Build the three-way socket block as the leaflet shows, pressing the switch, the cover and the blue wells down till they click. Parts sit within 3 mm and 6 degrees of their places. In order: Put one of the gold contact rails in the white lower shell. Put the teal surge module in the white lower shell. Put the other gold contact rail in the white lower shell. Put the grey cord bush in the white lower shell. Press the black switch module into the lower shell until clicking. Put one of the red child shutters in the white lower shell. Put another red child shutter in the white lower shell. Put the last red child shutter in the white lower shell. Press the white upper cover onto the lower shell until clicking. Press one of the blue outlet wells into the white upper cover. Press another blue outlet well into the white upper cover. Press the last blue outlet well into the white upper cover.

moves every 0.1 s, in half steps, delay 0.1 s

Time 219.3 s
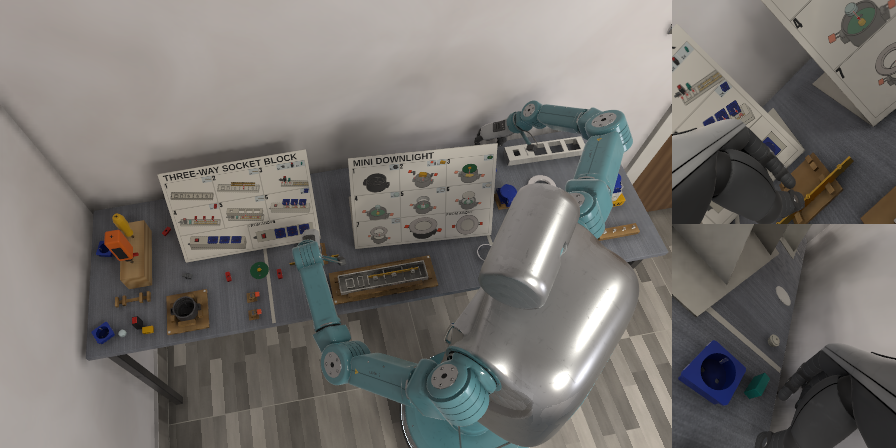C560 R607867527503597524401500512025t515519624i515575626m506544574e657777464 L468858425500600500514500401000t515464625i516442626m506456574e492814333

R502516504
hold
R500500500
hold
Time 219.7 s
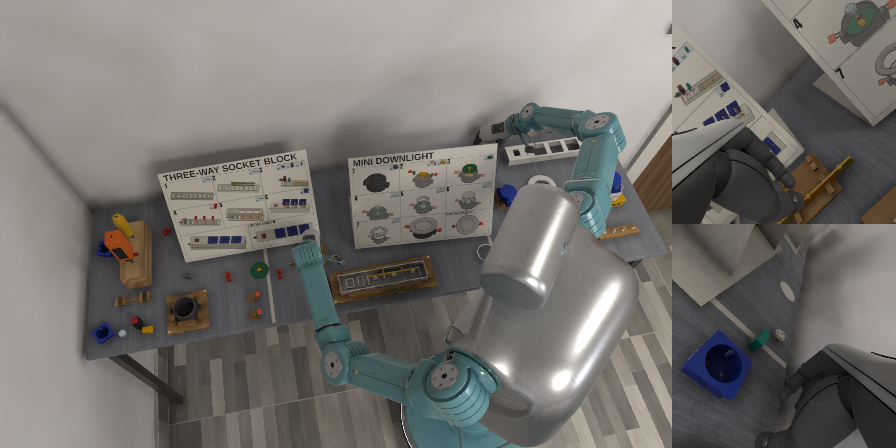C560 R608870528503597524401500511025t515519624i515575626m506544574e654780465 L468858425500600500514500401000t515464625i516442626m506456574e492814333

R500496500
R500472500
R500448500
R500434500
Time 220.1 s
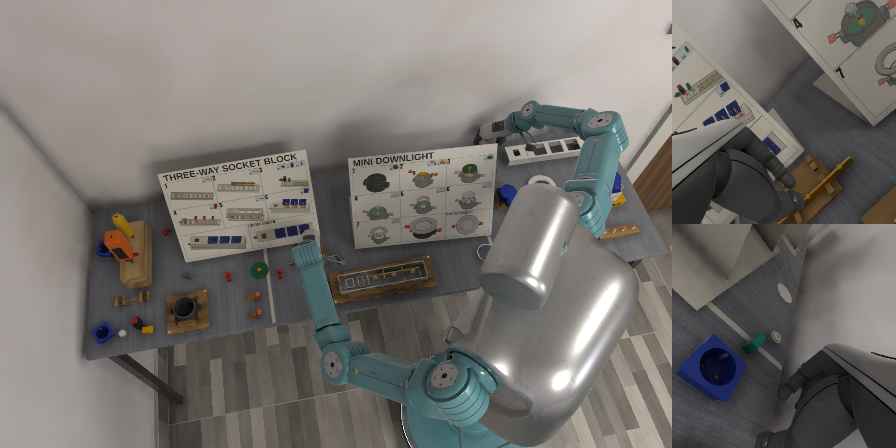C560 R607866528503597524401500512025t515519624i515575626m506544574e655779465 L468858425500600500514500401000t515464625i516442626m506456574e492814333

R498432496
R482436475500496500500
R466450450500494500500
R453478432500492500500
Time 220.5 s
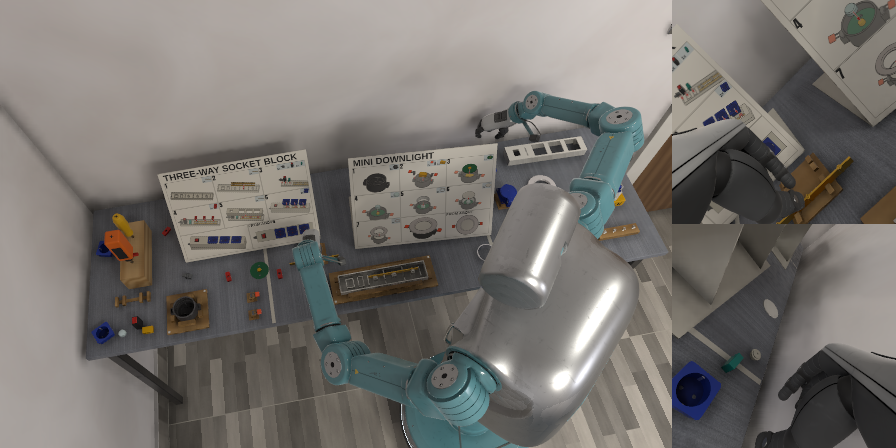C560 R605852525503597524400500510025t515519624i515575626m506544574e662772462 L468858425500600500514500401000t515464625i516442626m506456574e492814333

R449506425500490500500
R460534442498492501500
R477548465498494501500
R489534483
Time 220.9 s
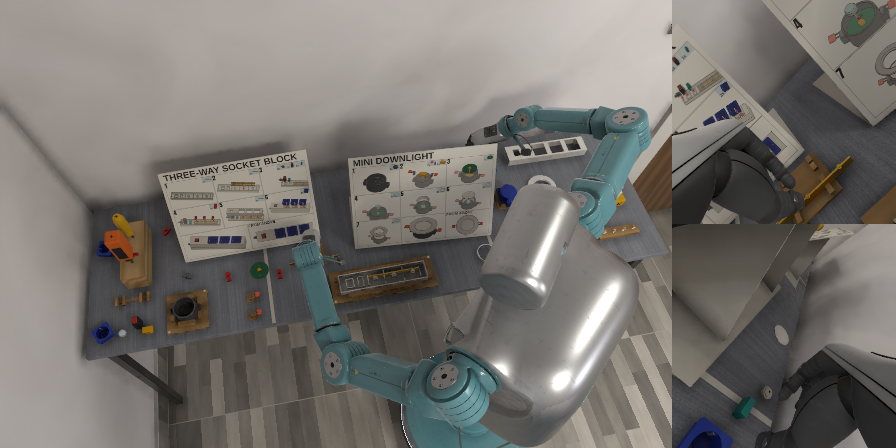C560 R596855511501597524400500504025t515519624i515575626m506544574e665770460 L468858425500600500514500401000t515464625i516442626m506456574e492814333

R497512495500498500500
hold
hold
R488518507
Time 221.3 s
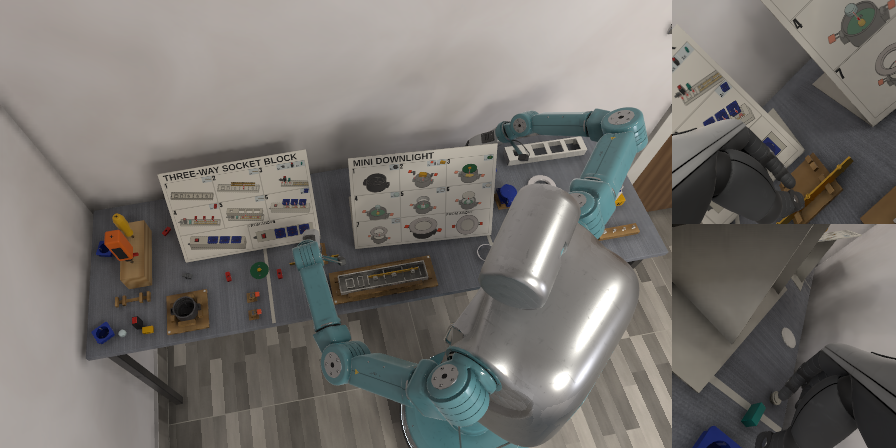C560 R595858510501597524400500503025t515519624i515575626m506544574e663771461 L468858425500600500514500401000t515464625i516442626m506456574e492814333

R478536514
R479544516
R487542514
R494534510
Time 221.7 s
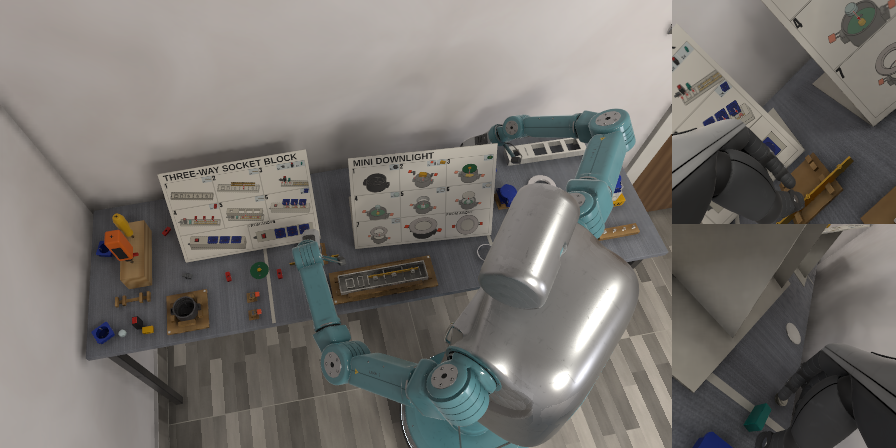C560 R591865513501597524400500502025t515519624i515575626m506544574e658776464 L468859425500600500514500401000t515464625i516442626m506456574e492814333

R499528507
R500516504
hold
hold
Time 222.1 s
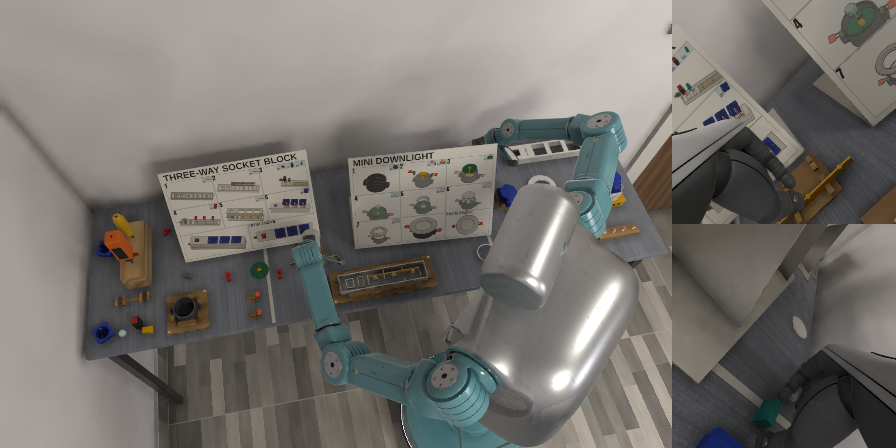C560 R591870514501597524400500503025t515519624i515575626m506544574e655779465 L468858425500600500514500401000t515464625i516442626m506456574e492814333

Rt500503500i500497500
Rt500505500i500494500
hold
Rt500504500i500494500
Rt500504500i500494500
Ri500494500
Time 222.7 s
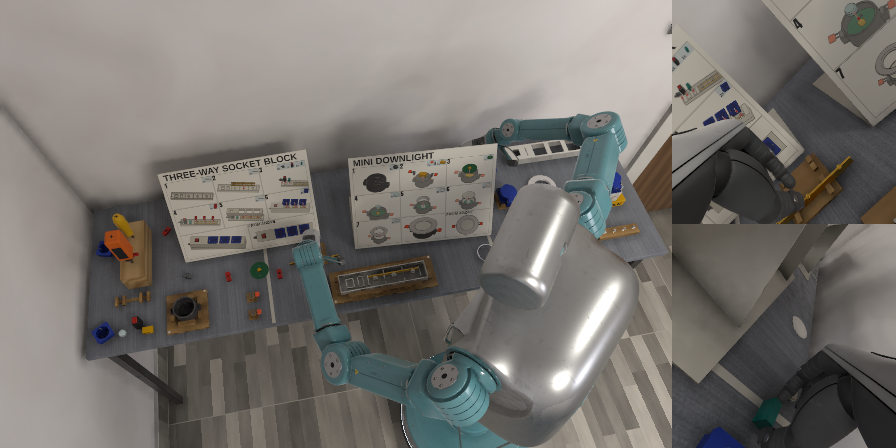C560 R591870514501597524400500503018t515524624i515569626m506544574e655779465 L468858425500600500514500401000t515464625i516442626m506456574e492814333

Rt500504500i500494500
Rt500503500i500496499
R500500500500498500500t500508498i501492497m500500497
Rt501513496i502487495
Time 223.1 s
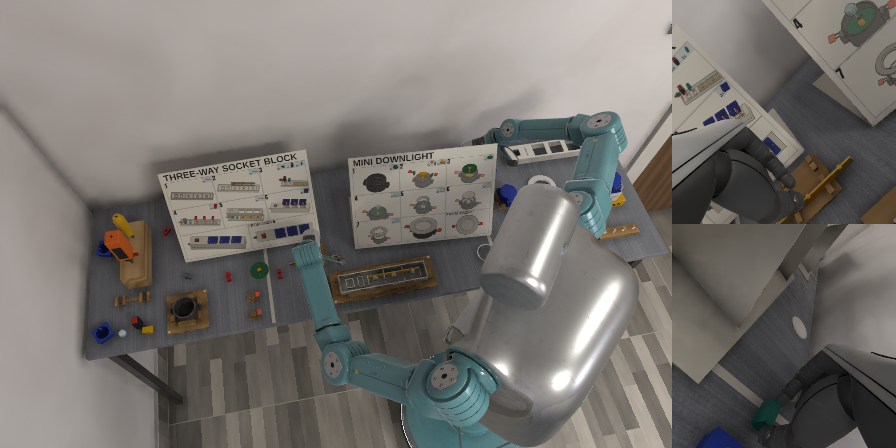C560 R591870514501597524400500503014t515525625i515565626m506544574e655779465 L468858425500600500514500401000t515464625i516442626m506456574e492814333

R500494500i502488496m500500497
R500462500t501514497i502487497m500500497
R500424500497498499500t501514497m500500497
R500396500497492499500m500500497
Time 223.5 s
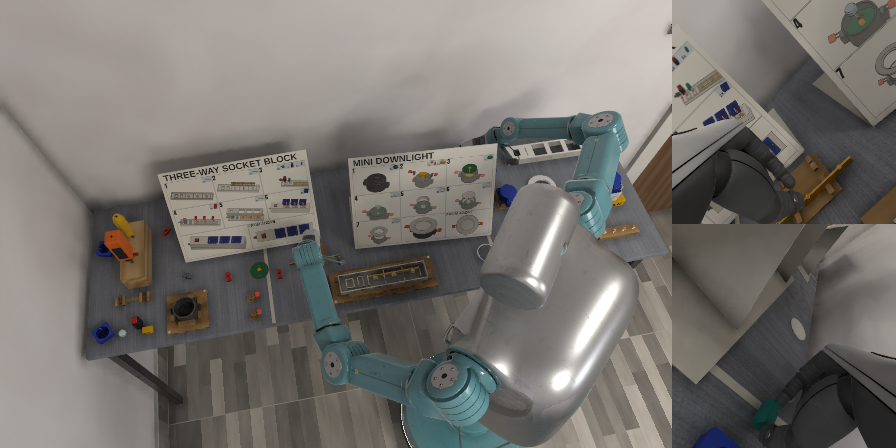C560 R591867514501597524400500502013t515526624i516564625m506544571e656778465 L468859425500600500514500401000t515464625i516442626m506456574e492814333

R501382502496488497500
R499376503494488497500m500500497
R498376501494488497500
R498376496494488497500
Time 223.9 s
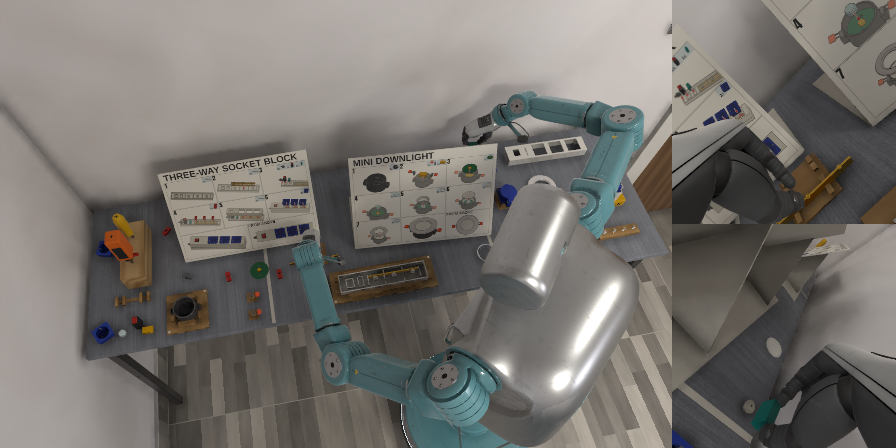C560 R591846514500598522400501496013t515526624i516564626m506544568e662770462 L468858425500600500514500401000t515464625i516442626m506456574e492814333

R498378488493488499500m500500497
R494384472495488498500
R487390455494488497500
R481404435494488497500m500501499
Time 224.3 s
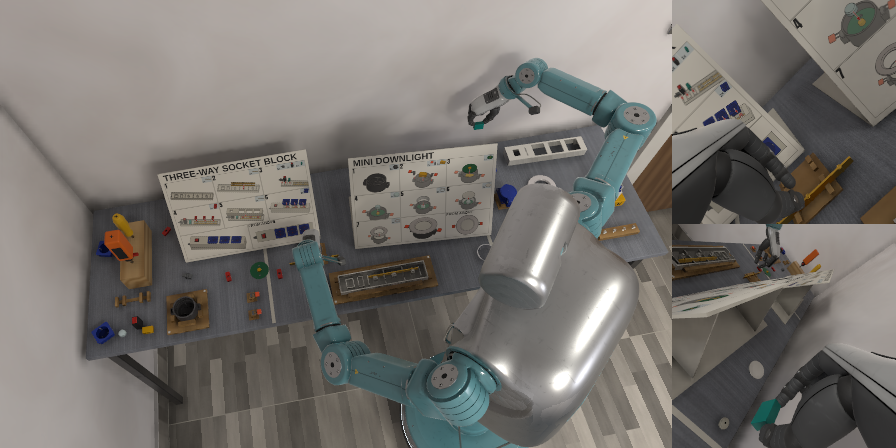C560 R590816511500598517401503485013t515526624i516564626m506544564e664767460 L468858425500600500514500401000t515464625i516442626m506456574e492814333

R475420416493488499500
R474440401493488499500
R471458391495486498500 L500500500
R468474385495486498500
